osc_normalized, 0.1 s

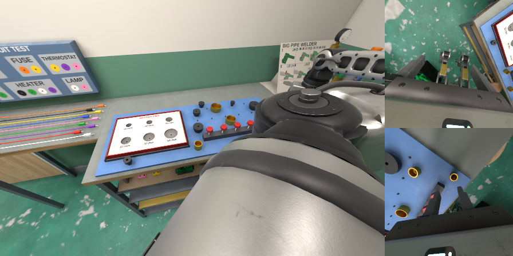R 2 -661 868, 0 1 -100, -100 -10 0, 41. L 360 136 1057, 0 0 -100, 0 -100 0, 110. Base. Head -53 46. Camera 88 -65 1215, 42 -56 -72, -80 -60 0

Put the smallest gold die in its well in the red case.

[-0.030, -0.038, -0.024, 0.011, 0.005, -0.084, 0.26, 0.000, 0.000, 0.000, 0.000, 0.000, 0.000, -1.00, 0.000, 0.000, 0.000, 0.000, 0.000]
